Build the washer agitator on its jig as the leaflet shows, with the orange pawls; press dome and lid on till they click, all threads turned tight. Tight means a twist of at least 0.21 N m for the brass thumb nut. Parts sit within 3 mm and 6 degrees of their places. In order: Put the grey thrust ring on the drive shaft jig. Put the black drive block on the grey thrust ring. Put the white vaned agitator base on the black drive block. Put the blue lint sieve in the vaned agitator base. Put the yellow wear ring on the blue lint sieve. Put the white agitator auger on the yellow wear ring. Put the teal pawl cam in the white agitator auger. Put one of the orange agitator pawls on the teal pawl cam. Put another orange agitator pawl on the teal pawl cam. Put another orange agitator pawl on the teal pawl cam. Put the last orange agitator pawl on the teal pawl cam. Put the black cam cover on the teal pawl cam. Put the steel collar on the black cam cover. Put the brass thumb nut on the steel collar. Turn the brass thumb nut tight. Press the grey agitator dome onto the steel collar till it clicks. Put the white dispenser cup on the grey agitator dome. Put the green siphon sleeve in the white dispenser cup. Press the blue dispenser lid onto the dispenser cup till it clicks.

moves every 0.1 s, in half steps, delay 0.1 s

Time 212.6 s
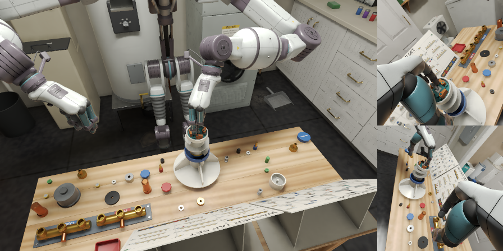C546 R415627371500600501595500468016t521533653i523584655m509554592e312569457 L507642394500600500529500596056t521494653i521390655m509446592e615609473

L499498498
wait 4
L502500500
hold
hold
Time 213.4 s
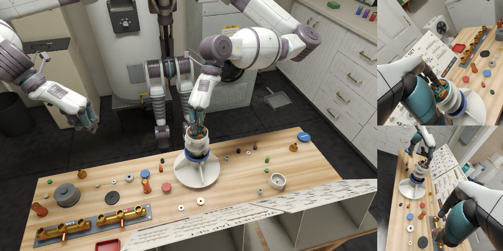C546 R415627371500600501595500468016t521533653i523584655m509554592e312569457 L507642393500600500529500596056t521494653i521390655m509446592e615609473

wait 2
L499500498
L497500497
L496500499
L498500500
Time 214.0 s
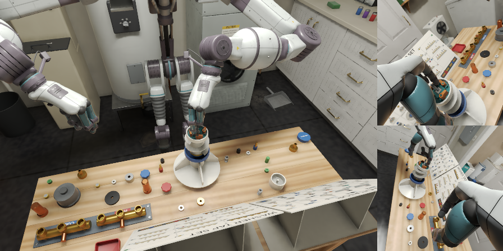C546 R415627371500600501595500468016t521533653i523584655m509554592e312569457 L506642393500600500529500596056t521494653i521390655m509446592e614609472

hold
hold
L502500499
hold
L502500500
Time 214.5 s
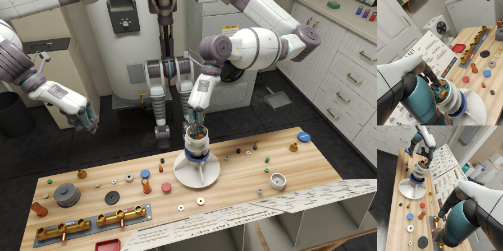C546 R415627371500600501595500468016t521533653i523584655m509554592e312569457 L507642393500600500529500596056t521494653i521390655m509446592e614609472

hold
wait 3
L500496500
L500482500
L500464500
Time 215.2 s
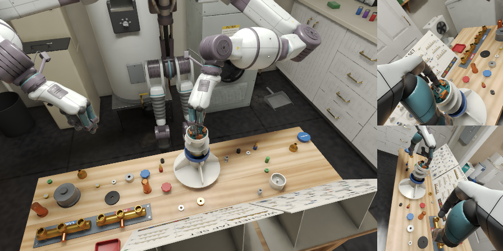C546 R415627371500600501595500468016t521533653i523584655m509554592e312569457 L507641393500600500529500596056t521494653i521390655m509446592e614609472

L500448500e504472482
L502440500500498500500e505468481
L513444507500486500500
L524458518500474500500
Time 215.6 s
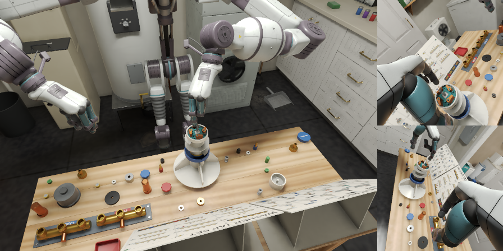C546 R415627371500600500595500468016t521533653i523584655m509554592e312569457 L507630393500600500527500596056t521494653i521390655m509446592e615604469

L535486525500466500500
L537516527500464500500
L529542523500468498500
L519552515500474498500
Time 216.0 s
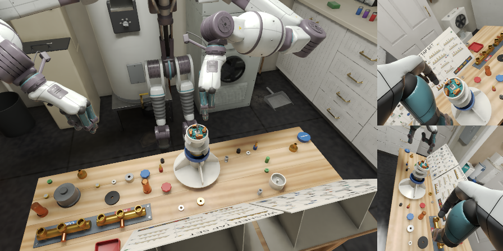C546 R415627371500600501595500468016t521533653i523584655m509554592e312569457 L514629398499600499503501600056t521494653i521390655m509446592e617604472

L509550506500484498500
L501540502e498512510
L498522500
L500508500
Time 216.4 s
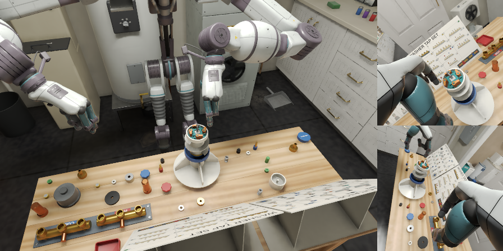C546 R415627371500600500595500468016t521533653i523584655m509554592e312569457 L516639399500600500494500600056t521494653i521390655m509446592e616609476

hold
hold
L502510500
L504518501
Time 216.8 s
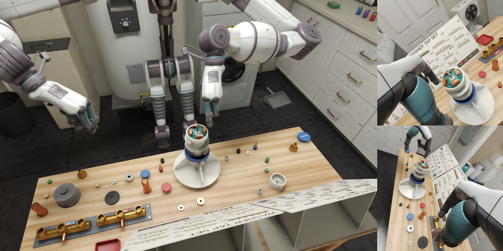C546 R415627371500600501595500468016t521533653i523584655m509554592e312569457 L516639400500600500494500600056t521494653i521390655m509446592e616609476

L503520503
L500516502
L498510501
L495504503
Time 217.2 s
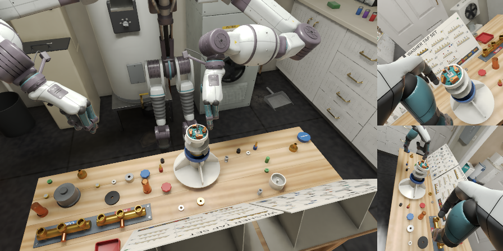C546 R415627371500600501595500468016t521533653i523584655m509554592e312569457 L516643400500600500494500600056t521494653i521390655m509446592e616611478

L493500502
L493500502
L495500503
L497500505
